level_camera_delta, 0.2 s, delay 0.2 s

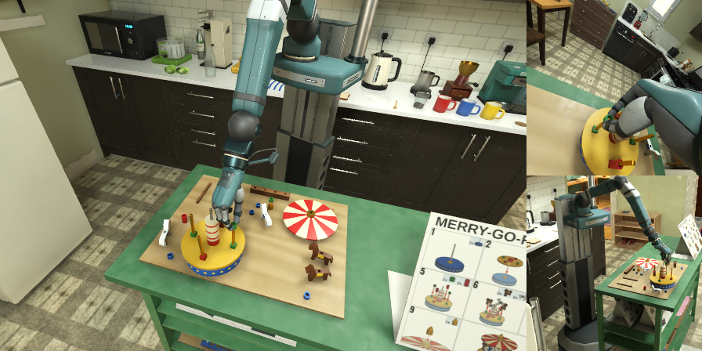R -49 502 466, 13 99 -8, -52 0 -85, 4, tips 15 33 124, 16 58 125, 7 45 63. Base. Camera 1543, 3 60 80, 100 -5 0

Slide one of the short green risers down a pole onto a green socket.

R499541499503492505497t501510497i502490497m500500500
